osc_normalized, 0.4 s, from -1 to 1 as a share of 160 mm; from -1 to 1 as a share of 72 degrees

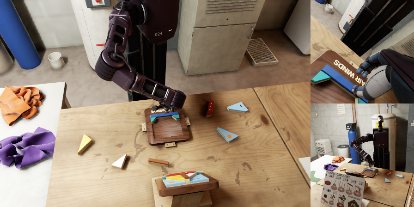R 385 -140 72, -1 -2 -100, -94 35 1, 22, tips 12 22 104, 20 57 105, 5 57 105, -8 34 55, -18 33 49. Base. Camera 907 -474 874, -55 30 -78, 47 88 0

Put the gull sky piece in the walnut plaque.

[0.002, 0.011, 0.003, -0.001, 0.000, 0.000, 0.45, 0.000, 0.000, 0.000, 0.000, 0.000, 0.000, 0.000, 0.000, 0.000, 0.000, 0.000, 0.000, 0.000, 0.000, 0.000, 0.157, 0.447, 0.000]
